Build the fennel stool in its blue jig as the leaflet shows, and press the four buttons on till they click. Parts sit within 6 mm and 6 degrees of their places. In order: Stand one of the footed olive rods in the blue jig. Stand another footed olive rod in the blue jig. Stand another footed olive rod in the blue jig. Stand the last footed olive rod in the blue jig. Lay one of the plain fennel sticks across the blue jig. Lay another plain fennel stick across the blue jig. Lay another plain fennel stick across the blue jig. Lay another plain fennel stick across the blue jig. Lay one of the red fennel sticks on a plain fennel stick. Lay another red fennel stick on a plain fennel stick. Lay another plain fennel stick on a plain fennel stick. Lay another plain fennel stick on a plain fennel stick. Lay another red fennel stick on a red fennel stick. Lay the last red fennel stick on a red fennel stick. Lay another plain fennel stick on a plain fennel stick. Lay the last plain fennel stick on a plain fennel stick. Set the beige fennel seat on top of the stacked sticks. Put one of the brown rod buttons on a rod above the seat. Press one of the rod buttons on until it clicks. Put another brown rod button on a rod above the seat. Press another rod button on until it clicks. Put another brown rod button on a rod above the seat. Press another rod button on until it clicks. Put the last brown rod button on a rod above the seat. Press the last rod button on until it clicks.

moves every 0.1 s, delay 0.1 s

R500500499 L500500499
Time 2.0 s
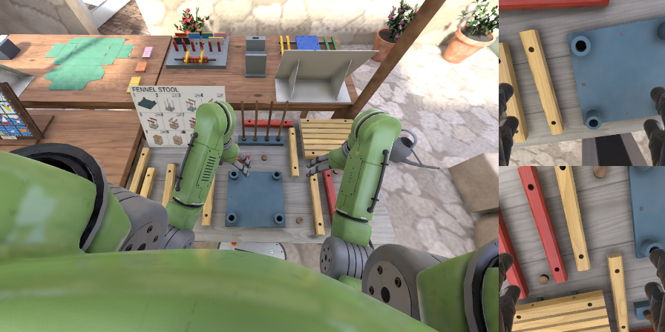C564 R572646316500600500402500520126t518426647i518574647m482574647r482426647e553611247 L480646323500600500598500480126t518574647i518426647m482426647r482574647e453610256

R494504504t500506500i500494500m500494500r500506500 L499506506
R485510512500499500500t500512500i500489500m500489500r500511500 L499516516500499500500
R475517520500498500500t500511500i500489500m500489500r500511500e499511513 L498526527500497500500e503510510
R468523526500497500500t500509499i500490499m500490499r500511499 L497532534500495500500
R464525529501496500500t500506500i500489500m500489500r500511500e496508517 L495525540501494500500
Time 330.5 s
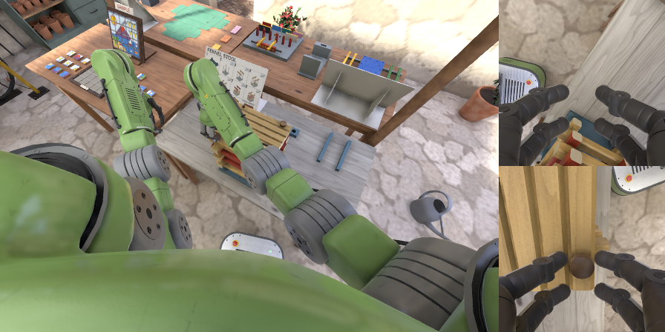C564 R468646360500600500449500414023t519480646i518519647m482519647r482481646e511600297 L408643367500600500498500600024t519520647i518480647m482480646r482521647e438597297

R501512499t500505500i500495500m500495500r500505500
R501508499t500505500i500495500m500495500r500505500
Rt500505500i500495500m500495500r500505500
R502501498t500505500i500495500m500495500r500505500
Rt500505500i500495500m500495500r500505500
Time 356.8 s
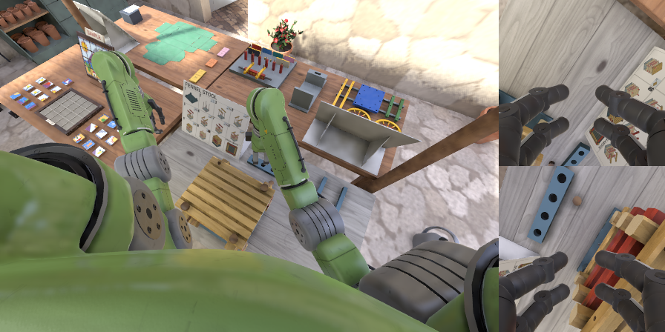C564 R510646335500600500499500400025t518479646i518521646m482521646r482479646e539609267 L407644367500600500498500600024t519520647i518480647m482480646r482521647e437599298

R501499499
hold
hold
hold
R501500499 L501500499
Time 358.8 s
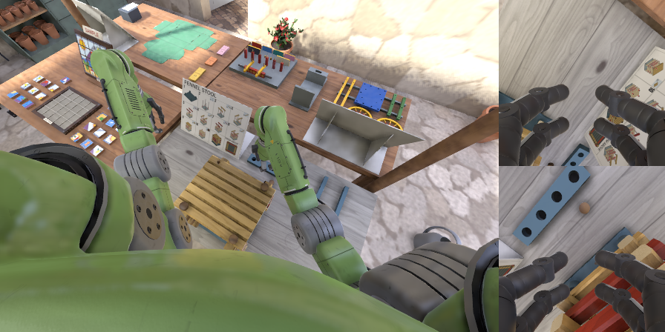C564 R516665336500600499529499404025t518479646i518521646m482521646r482479646e541616265 L407643367500600500498500600024t519520647i518480647m482480646r482521647e437598297

R518544500501474500500
R517545500501474500500
R517546500501474500500
R516548500501474501500
R516548500501476501500
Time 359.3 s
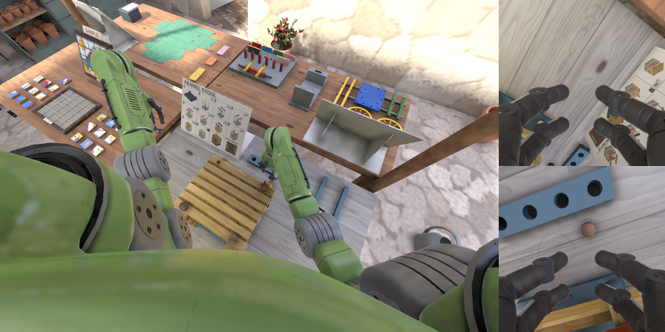C564 R525690337500600499570499428025t518479646i518521646m482521646r482479646e544624263 L407643367500600500498500600024t519520647i518480647m482480646r482521647e437598297

R513542500501481500500
R509532500501487500500
R504519499501493500500
R502508498
hold
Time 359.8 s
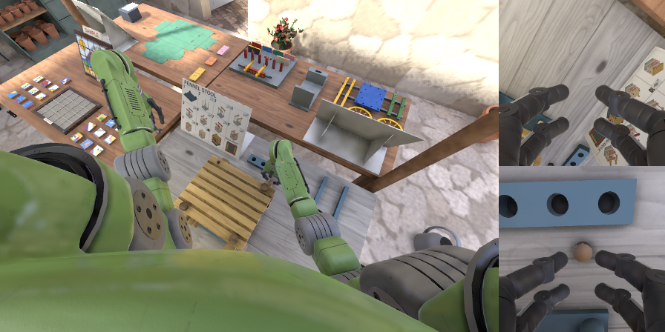C564 R529706337500600499585500448025t518479646i518521646m482521646r482479646e545628264 L407643367500600500498500600024t519520647i518480647m482480646r482521647e437598297

R501499499
hold
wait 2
R501500500
hold
hold
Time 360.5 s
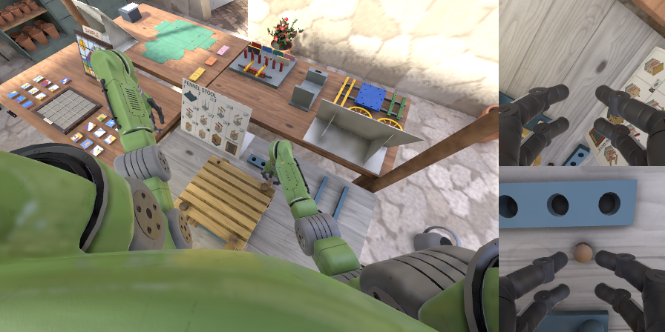C564 R529707337500600500586500448025t518479646i518521646m482521646r482479646e545628263 L407643367500600500498500600024t519520647i518480647m482480646r482521647e437598297

R501501499
R501509499
R501519498501500500500
R501527498
R501530498
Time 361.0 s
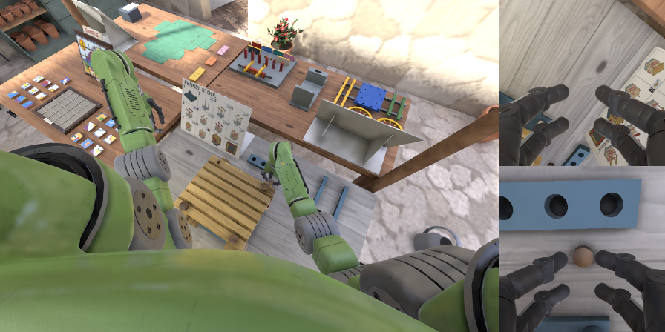C564 R529711337500600500586500448025t518479646i518521646m482521646r482479646e545629264 L407643367500600500498500600024t519520647i518480647m482480646r482521647e437598297

R501524498
R500517499501500501500
R500508499
hold
hold
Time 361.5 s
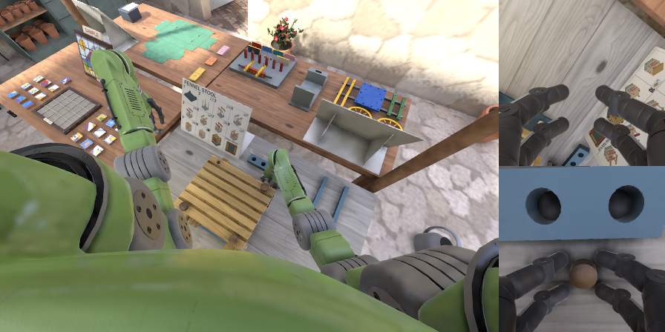C564 R529722337499600500586501448025t518479646i518521646m482521646r482479646e545631266 L407643367500600500498500600024t519520647i518480647m482480646r482521647e437598297

hold
Rt500502500i500497500m500498500r500503500
Rt500504500i500495500m500496500r500505500
Rt500504500m500496500
Rt500504500i500495500m500496500r500505500
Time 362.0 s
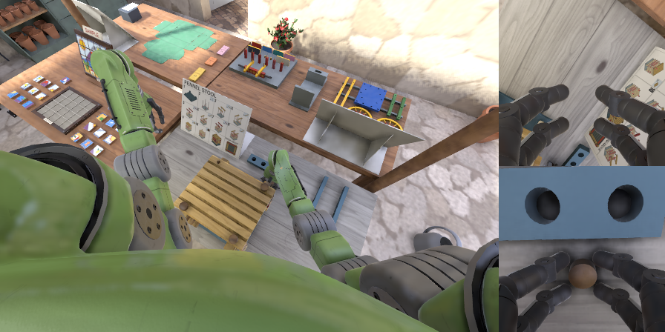C564 R529722337499600501586501448019t518482646i518518647m482518646r482482647e545631266 L407643367500600500498500600024t519520647i518480647m482480646r482521647e437598297

Rt500504500i500495500m500496500r500505500
Rt500504500i500495500m500496500r500505500
Rt500504500i500495500m500496500r500505500
Rt500504500i500495500m500496500r500505500
Rt500504500i500495500m500496500r500505500
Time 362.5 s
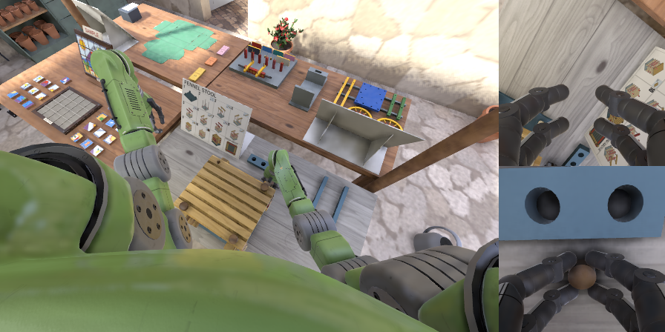C564 R529722337499600501586501448007t518488646i518511647m482513646r482489647e545631266 L407643367500600500498500600024t519520647i518480647m482480646r482521647e437598297

Rt500504500i500495500m500495500r500505500
Rt501500500i500495500m500495500r500505500
Rt500503499i500494498m500495498r500506498
Rt500506497i500490495m500491496r500510495
Rt500507497
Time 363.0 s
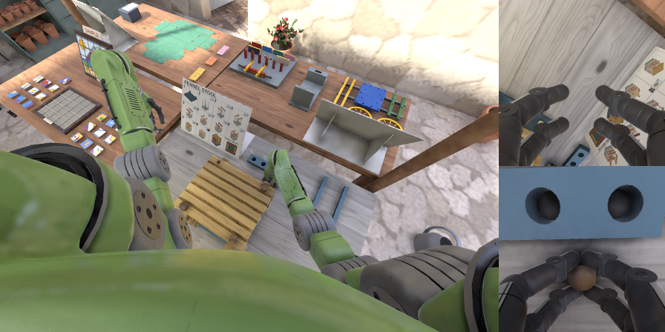C564 R529722337499600501586501448000t519491647i518506647m482508647r482493647e545631266 L407643367500600500498500600024t519520647i518480647m482480646r482521647e437598297

Rt500506498
Ri500493497
hold
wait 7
R501499499
R501493499
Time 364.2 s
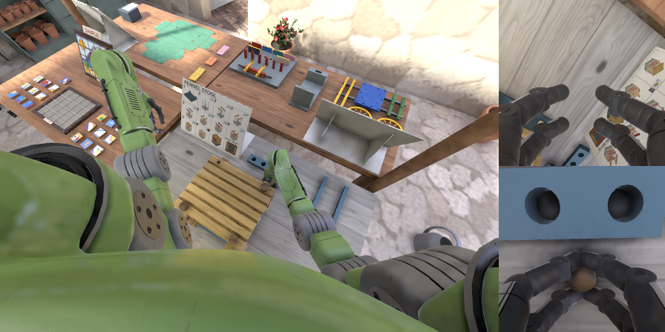C564 R529722337499600501586501448000t519495645i518503645m482505645r482497645e545631266 L407643367500600500498500600024t519520647i518480647m482480646r482521647e437598297

R501486499
R500476499
R500468499
R499457499
R498448499
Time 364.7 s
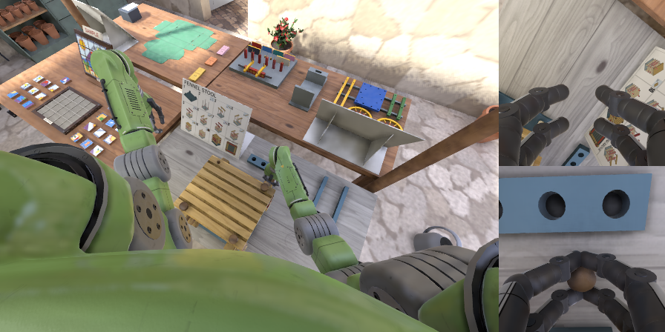C564 R529713337499600501586501448000t519495645i518503645m482505645r482497645e545630263 L407643367500600500498500600024t519520647i518480647m482480646r482521647e437598297

R496443499
R494443498
R490444498
R486445498
R479447497
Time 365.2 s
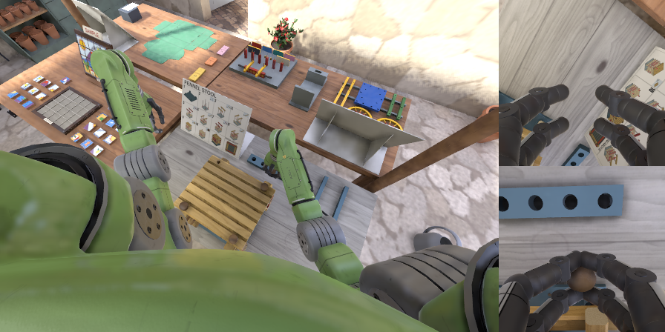C564 R526685337499600502586502448000t519495645i518503645m482505645r482497645e545624261 L407643367500600500498500600024t519520647i518480647m482480646r482521647e437598298

R472452496
R463459496
R456465496
R452469495
R451470496499500500500
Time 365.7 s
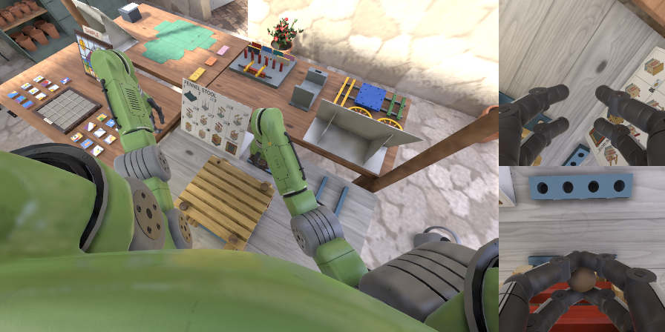C564 R510661335500600501586501448000t519495645i518503645m482505645r482497645e539614265 L407643367500600500498500600024t519520647i518480647m482480646r482521647e437598298

R451472495
R451473495
R451475492
R452479490
R461488490
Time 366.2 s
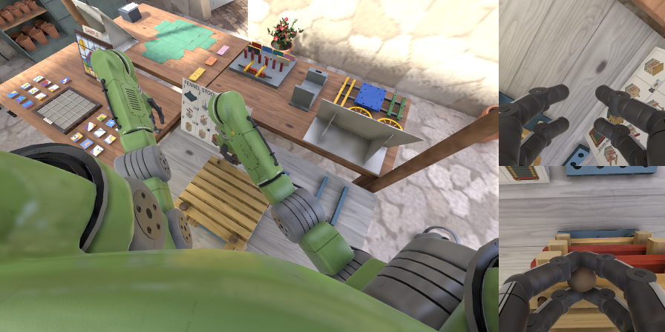C564 R484647333500600500586500448000t519495645i518503645m482505645r482497645e527605272 L407643367500600500498500600024t519520647i518480647m482480646r482521647e437598297

R473496492
R487500495
hold
hold
hold
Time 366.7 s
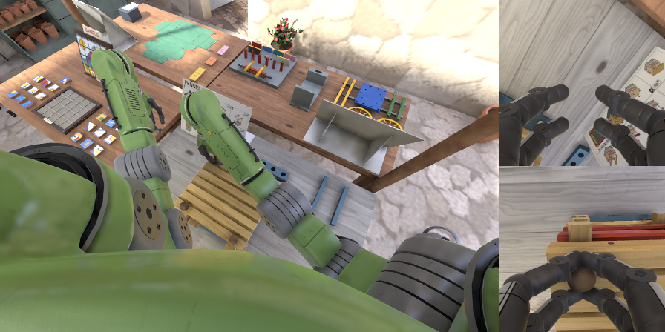C564 R471645330500600500586500448000t519495645i518503645m482505645r482497645e520602274 L408643367500600500498500600024t519520647i518480647m482480646r482521647e438598297

hold
R500500499
R499503499
R499507500
R500509500
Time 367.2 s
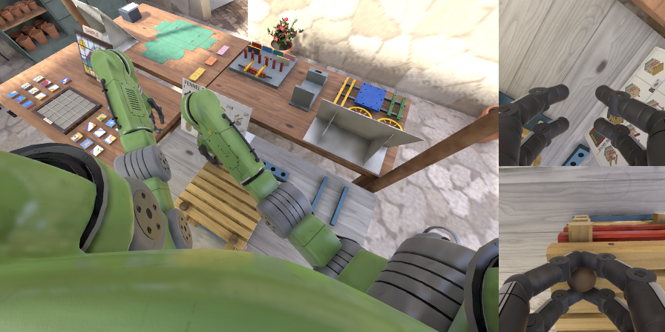C564 R471645330500600500586500448000t519495645i518503645m482505645r482497645e520603274 L407643367500600500498500600024t519520647i518480647m482480646r482521647e437598297

R501507500
R501505499
R501504499
R501504499
R501503499
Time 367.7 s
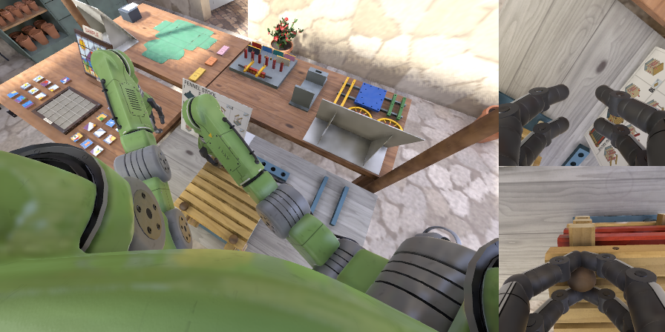C564 R471649331500600500586500448000t519495645i518503645m482505645r482497645e520605274 L407643367500600500498500600024t519520647i518480647m482480646r482521647e437598297

hold
R501500498
hold
hold
hold
hold
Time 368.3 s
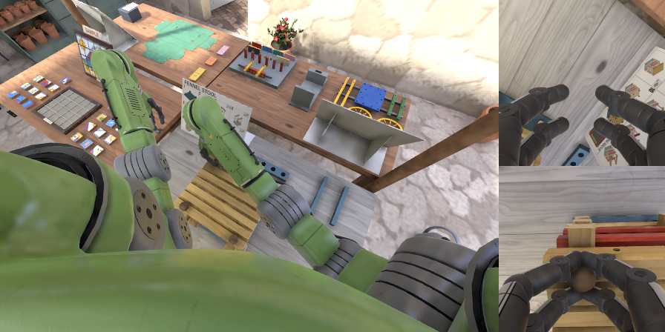C564 R471650331500600500586500448000t519495645i518503645m482505645r482497645e520606274 L407643367500600500498500600024t519520647i518480647m482480646r482521647e437598297

hold
hold
R501499498
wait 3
Rt499501499i500496498m500497498r500504498
Rt499495500i500504500m500504500r500496500
Rt499487501i500514501m500513501r500486501
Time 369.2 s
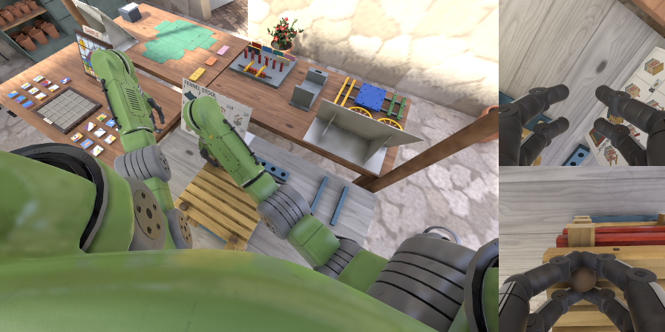C564 R471650331500600500586500448000t519494645i518503645m482505645r482496645e520606273 L407643367500600500498500600024t519520647i518480647m482480646r482521647e437598297

Rt500486502i500517502m500515502r500484502
Rt500488501i500515501m500513502r500484501
Ri500507501m500506501r500492501
Ri500503500r500497500
Rt500501500i500500499m500502500
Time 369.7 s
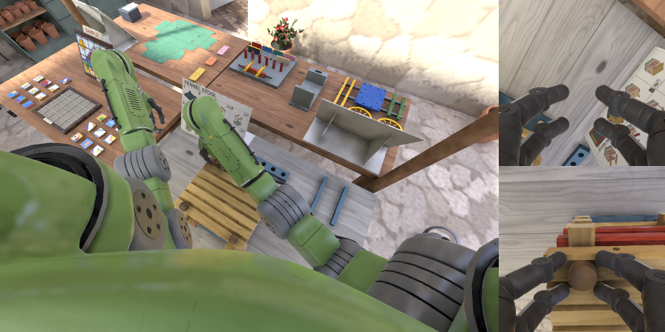C564 R471650331500600500586500448027t518478647i518521647m482519646r482479646e520606273 L407643367500600500498500600024t519520647i518480647m482480646r482521647e437598297

R501495499i500500499m500502500
R500484501i500499500
R498480507500500500500i500500501
R495487516
R495497517m500499500
R497502510
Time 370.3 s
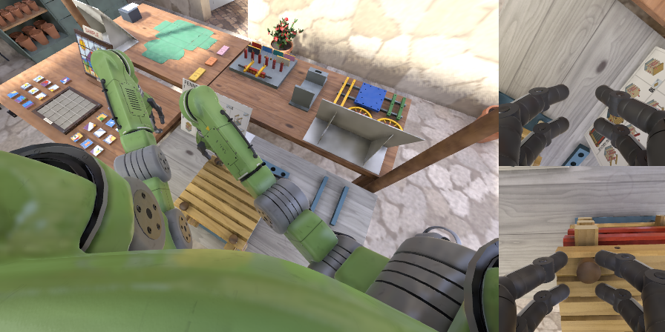C564 R469644334500600500586500448025t518479647i518521647m482521646r482479646e518601277 L407643367500600500498500600024t519520647i518480647m482480646r482521647e437598298

R500506502
R501507498
R502508497m500501501
R502511498
R501512498
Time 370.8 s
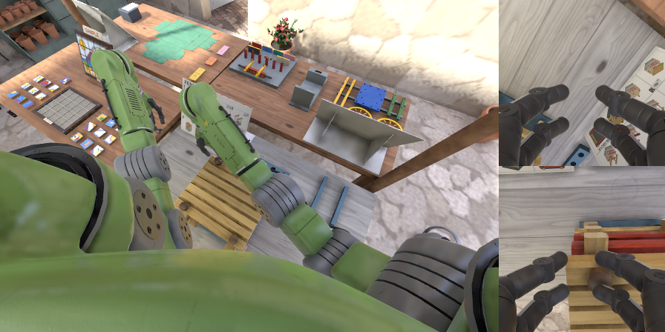C564 R468646337500600500586500448025t518479647i518521647m482518645r482479646e516601279 L407643367500600500498500600024t519520647i518480647m482480646r482521647e437598298

Rm500505504
R501510499m500508505
Rm500509506
R501507499m500510507
R502501498m500511507
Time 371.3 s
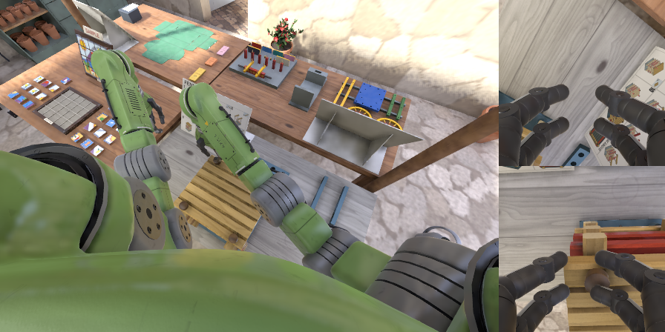C564 R468646338499600499586500448025t518479647i518521647m482516643r482479646e516602280 L407643367500600500498500600024t519520647i518480647m482480646r482521647e437598298

R503498496m500512507
R504496491m500511505
R506496486
R507498481
R506499482m500501499
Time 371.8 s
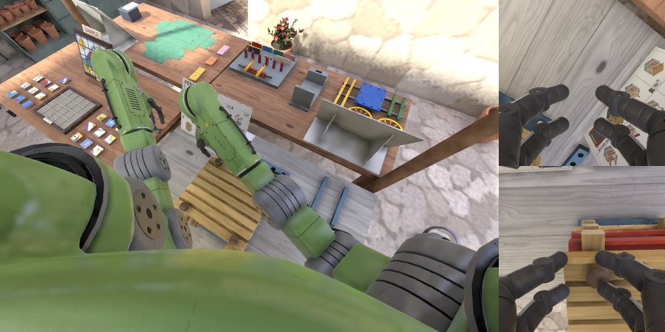C564 R470644334500600499585500448025t518479647i518521647m482525650r482479646e518601277 L408643367500600500498500600024t519520647i518480647m482480646r482521647e438598297

Rm500495497
R501499497m500493497
Rm500495498
hold
Rm500499499
